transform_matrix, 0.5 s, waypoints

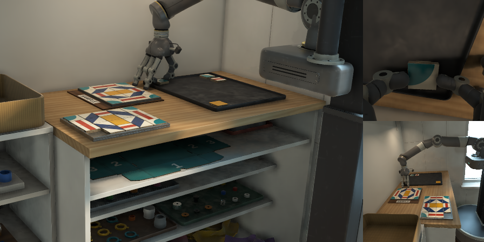R 813 2 18, 0 -1 -100, -11 99 -1, 41, tips 0 -34 159, 30 101 174, 0 30 160, -30 106 171. Base. Camera -820 1243 498, 73 -61 -30, -63 -78 4
matrix: -0.993 -0.115 -0.001 0.813 -0.115 0.993 -0.008 0.002 0.002 -0.008 -1.000 0.018; gripper: 0.041; thumb: 0.000 -0.034 0.159; index: 0.030 0.101 0.174; middle: 0.000 0.030 0.160; ring: -0.030 0.106 0.171
base: 0.000 0.000 0.000

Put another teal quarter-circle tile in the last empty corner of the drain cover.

matrix: -0.995 -0.102 0.001 0.810 -0.102 0.995 -0.011 0.006 0.000 -0.011 -1.000 0.044; gripper: 0.026; thumb: 0.000 -0.027 0.156; index: 0.030 0.099 0.175; middle: 0.000 0.018 0.156; ring: -0.030 0.102 0.174
